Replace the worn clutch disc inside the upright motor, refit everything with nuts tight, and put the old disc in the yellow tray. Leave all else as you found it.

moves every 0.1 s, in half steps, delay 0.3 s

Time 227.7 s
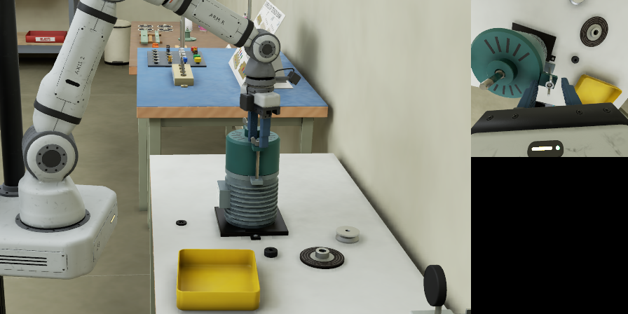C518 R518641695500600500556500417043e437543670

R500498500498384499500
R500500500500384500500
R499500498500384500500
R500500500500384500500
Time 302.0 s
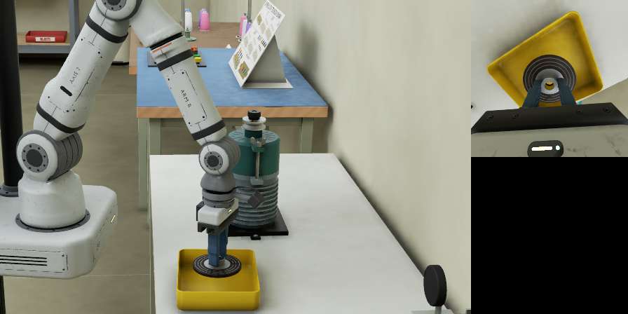C518 R496686626500600500463500407031e449549643

R500514500500500500515
hold
hold
R500502500
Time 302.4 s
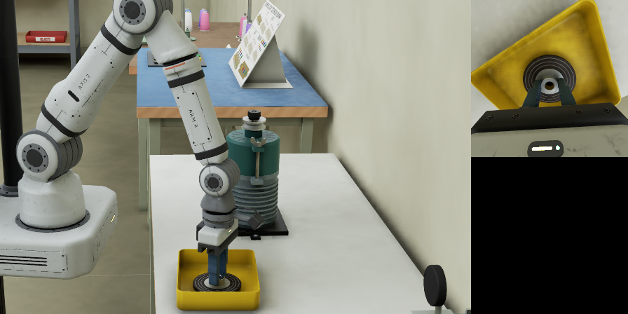C518 R497696627500600500463500407031e457554640

hold
hold
R500478500
R500452500500500500534
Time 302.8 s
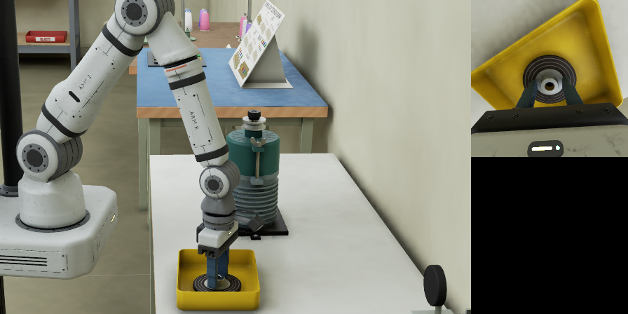C518 R496697627500600500463500407046e458555640

R498424499
R500408500
R500398500
R500400500
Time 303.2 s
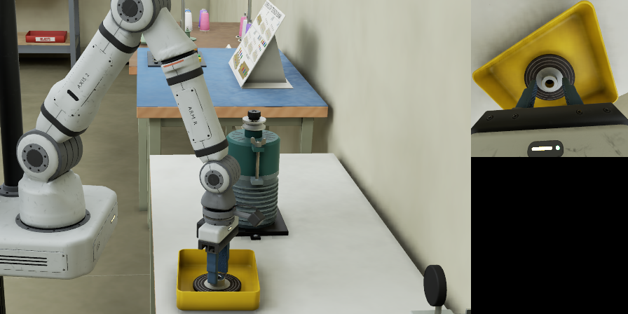C518 R497692627500600500463500407046e454552641

R500416500
R500438500
R500468500
R500490500
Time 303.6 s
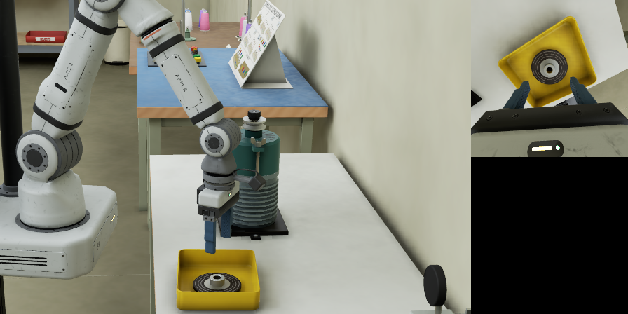C518 R496672627500600500463500407080e439544647

R500500500
hold
hold
hold
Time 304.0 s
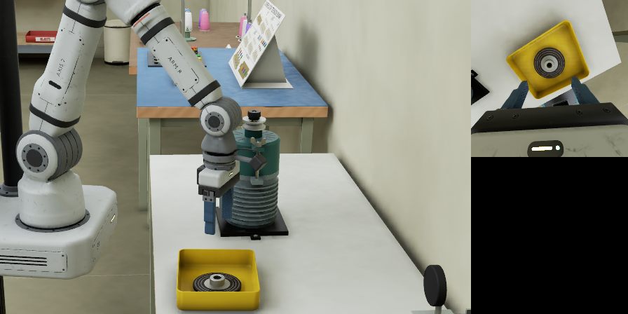C518 R496664627500600500463500407080e433541649

hold
hold
hold
hold
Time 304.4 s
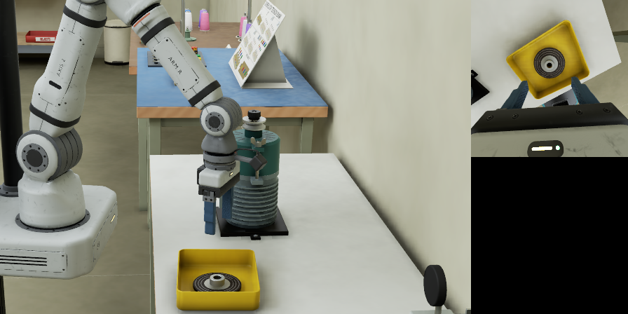C518 R496664627500600500463500407080e433541649

hold
hold
hold
hold
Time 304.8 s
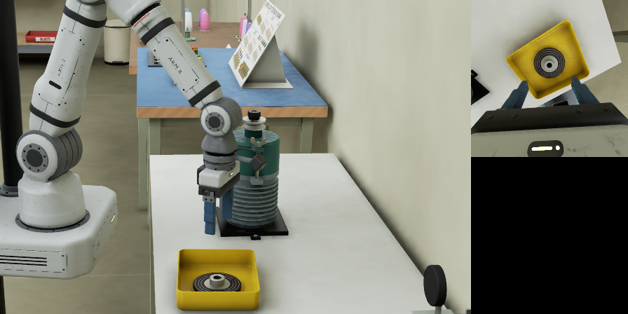C518 R496664627500600500463500407080e433541649

done
